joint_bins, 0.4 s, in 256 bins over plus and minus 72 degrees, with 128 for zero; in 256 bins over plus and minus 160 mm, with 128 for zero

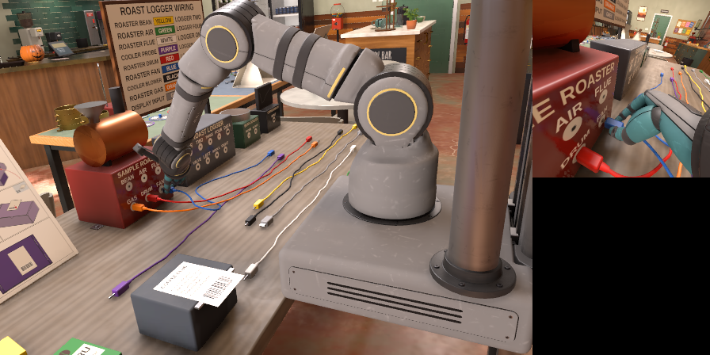R joints -7 58 -16 86 101 -26 -5, 630 -140 45, 57 0 -82, 1 -100 0, 2, tips 12 29 104, 13 49 105, 6 38 53. Torso joints 583. Base. Camera -48 617 448, 43 -82 -37, -90 -44 -8

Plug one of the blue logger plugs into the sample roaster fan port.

130 129 130 124 131 127 124 0 128 128 128 128 127 128 128 128 127 128 128 128 128
